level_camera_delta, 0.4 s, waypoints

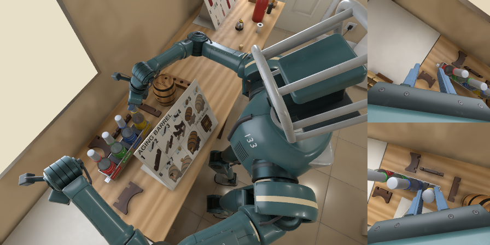R -243 718 481, -43 90 -1, -1 1 100, 28. L -368 638 127, -42 91 4, 13 2 99, 45. Base. Camera 1766, -2 88 48, 100 3 0

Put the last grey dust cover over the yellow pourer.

R500503500500500499517 L500500500 B500500500
